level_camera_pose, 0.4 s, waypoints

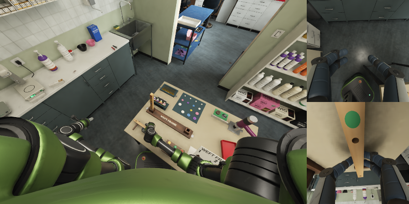R -73 928 283, -39 88 26, -56 0 -83, 15, tips 0 -15 144, 12 17 146, -12 17 146. L -508 754 259, -36 87 34, 68 0 73, 48, tips 0 33 145, 12 -32 147, -12 -32 147. Base. Camera 956, 0 86 51, 100 0 0
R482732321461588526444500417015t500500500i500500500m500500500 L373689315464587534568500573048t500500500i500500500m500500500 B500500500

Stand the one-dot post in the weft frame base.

R482725321461588526444500417001t500529484i500475489m500475489
